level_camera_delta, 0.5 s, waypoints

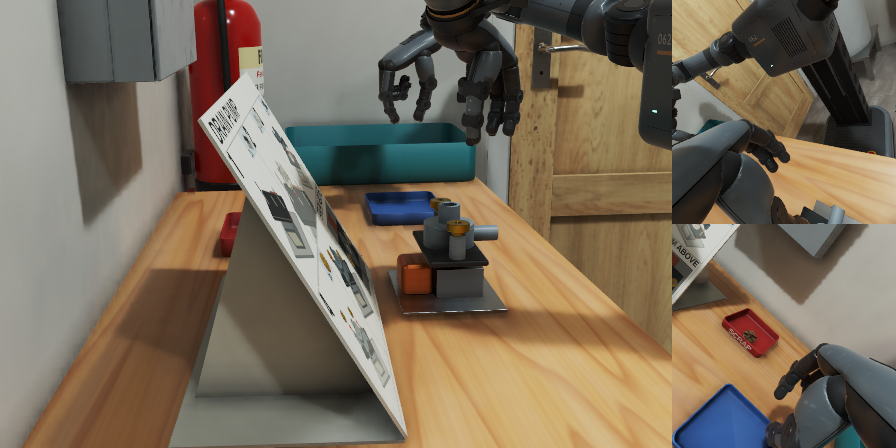R 111 170 1293, 1 100 0, -98 1 -19, 14, tips 17 26 124, 25 67 125, 6 44 75, -13 40 66. L 177 141 927, -1 100 1, -56 0 -83, 62, tips 17 -7 123, 27 -86 125, 6 -86 125, -13 -40 67. Camera 341, 0 27 96, 100 2 0

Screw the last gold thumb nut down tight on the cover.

R500500498500500500501t500500500i500500500m500500498r500500499 L524472486501415499501t500500500i500500500m500500500r500500500
